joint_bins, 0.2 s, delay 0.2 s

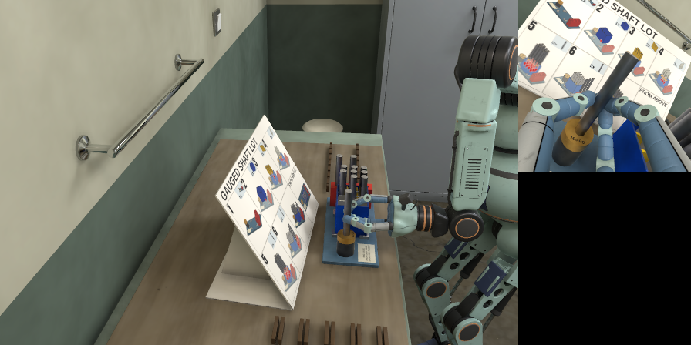R joints -42 56 112 61 -91 82, 515 209 126, 94 -33 0, -33 -94 2, 7, tips 0 -20 146, 3 5 145, -7 5 143. Torso joints 280. Base. Camera 873 1107 750, -15 -87 -47, -98 18 -3

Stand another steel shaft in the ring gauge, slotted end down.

128 131 126 128 127 129 26 128 128 128 128 128 128 128 128 128 128 128 128 128
